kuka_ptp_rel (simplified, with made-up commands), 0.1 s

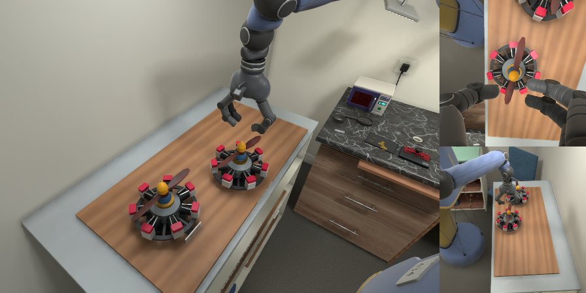R joints 131 39 -118 123 -73 26 155, 627 -191 234, 0 0 -100, 97 26 0, 43, tips 0 -33 158, 15 32 160, -15 32 160. Torso joints 637. Base. Camera 249 267 672, 54 -51 -66, -66 -75 4

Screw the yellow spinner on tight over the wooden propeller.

END
